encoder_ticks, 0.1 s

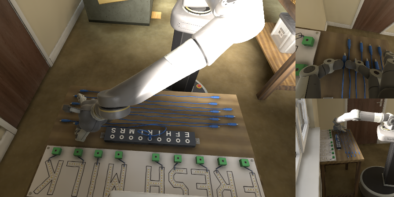R joints -25 78 -59 84 24 38 127, 690 -300 26, 7 -64 -77, -95 -29 15, 3, tips 0 -16 158, 30 113 166, 0 11 160, -30 112 168. Torso joints 767. Base. Camera 892 53 645, -54 -19 -82, -35 94 2
1769,2933,1375,3003,2317,2478,3492,3,0,-16,158,30,113,166,0,11,160,-30,112,168,767,0,0,2048

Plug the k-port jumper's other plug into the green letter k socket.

1764,2915,1368,3012,2311,2485,3482,0,0,0,147,30,105,171,0,-14,142,-30,104,173,767,0,0,2048
